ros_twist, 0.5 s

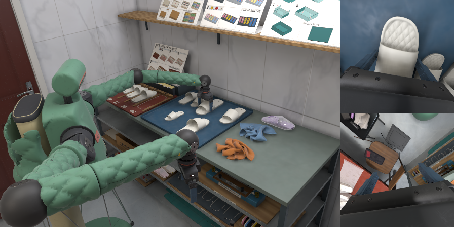R 491 -554 274, 0 0 -100, 0 100 0, 110. L 907 449 30, 0 0 -100, -47 88 0, 101. Base. Camera 296 -1325 1043, 17 86 -49, 97 -23 -8

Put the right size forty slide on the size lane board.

right_twist: {linear: {x: 0.000, y: 0.001, z: 0.000}, angular: {x: 0.00, y: 0.00, z: 0.00}}
right_gripper: {position: 0.110}
left_twist: {linear: {x: -0.006, y: 0.002, z: 0.174}, angular: {x: 0.00, y: 0.00, z: 0.04}}
left_gripper: {position: 0.091}
cmd_vel: {linear: {x: 0.000, y: 0.000}, angular: {z: 0.000}}
